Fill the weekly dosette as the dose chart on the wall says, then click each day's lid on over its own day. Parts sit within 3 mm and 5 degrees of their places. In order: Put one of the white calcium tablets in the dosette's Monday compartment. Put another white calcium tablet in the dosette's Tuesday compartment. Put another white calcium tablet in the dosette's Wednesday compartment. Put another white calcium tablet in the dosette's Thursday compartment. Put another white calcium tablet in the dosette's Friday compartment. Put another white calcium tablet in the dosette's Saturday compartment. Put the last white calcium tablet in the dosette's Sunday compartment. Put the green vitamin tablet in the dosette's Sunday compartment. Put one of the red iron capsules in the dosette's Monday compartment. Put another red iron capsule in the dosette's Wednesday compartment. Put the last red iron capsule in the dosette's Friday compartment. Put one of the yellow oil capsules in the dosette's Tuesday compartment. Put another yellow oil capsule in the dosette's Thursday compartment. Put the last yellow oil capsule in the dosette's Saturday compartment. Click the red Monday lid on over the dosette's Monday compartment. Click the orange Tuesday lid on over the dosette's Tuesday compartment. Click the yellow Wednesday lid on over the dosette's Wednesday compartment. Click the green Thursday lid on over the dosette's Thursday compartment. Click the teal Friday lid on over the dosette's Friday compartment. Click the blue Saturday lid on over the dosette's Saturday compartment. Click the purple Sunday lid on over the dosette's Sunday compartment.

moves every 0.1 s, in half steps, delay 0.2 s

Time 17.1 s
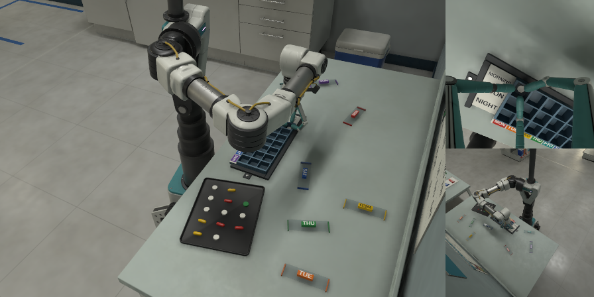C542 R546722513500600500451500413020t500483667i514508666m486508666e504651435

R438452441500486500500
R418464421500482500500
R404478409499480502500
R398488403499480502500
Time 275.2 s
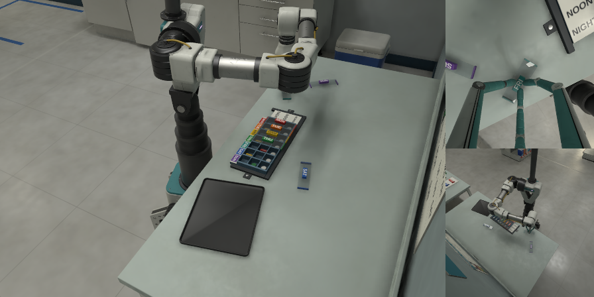C542 R549717574500600500400500501016t500485700i512508699m489508699e540645486

R465434403500468500500e462462404
R460436389499462502500i501496500m500497500
R458444380499460502500
R458462380499460502500
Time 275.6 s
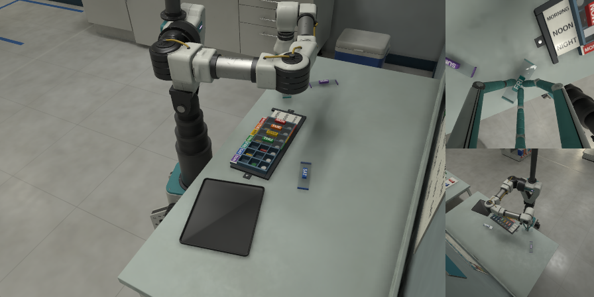C542 R546708565501600501401501490013t500485700i509508698m491508698e537640477

R458478380499460502500i499498499m502496499
R458492380497460501500
R457496379497460501500
R457498379498460499500
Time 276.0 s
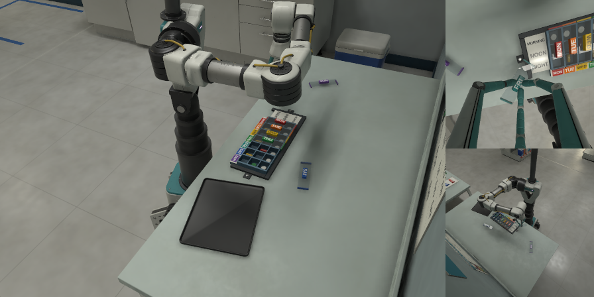C542 R539701544500600501406500467013t500485700i509507698m491508698e524638455

R457498379500460500500
R457498379499460502500
R458498380499462502500
R458498380497462501500e366508409
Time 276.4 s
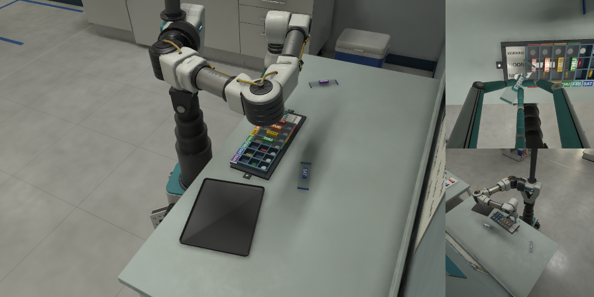C542 R534701527501600501414501449013t500485700i509507698m491508698e513639442

R458498380497460501500e357506415
R457498379498460499500e348504426
R457498382498460499500e344506435
R459498390500462500500e348508447
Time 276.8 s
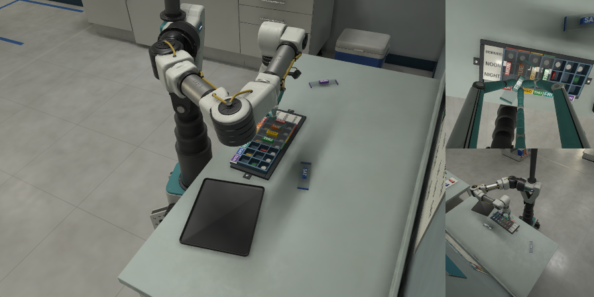C542 R527701508500600501426501433013t500485700i509507698m491508698e493641428

R463498402499464502500e366504461
R471502424499470502500
R480506446497476501500
R489512469497484501500
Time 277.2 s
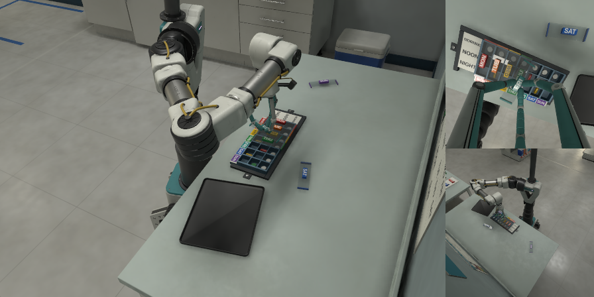C542 R521701490501600501441501419013t500485700i509507698m491508698e470642419

R494516487
R498514496
hold
hold
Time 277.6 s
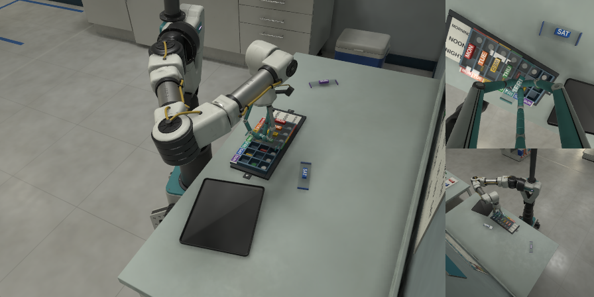C542 R518703483500600500450500413013t500485700i509507698m491508698e462642417

hold
hold
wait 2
R501498510487496499500
R500498514475494498500i500497500m502497499
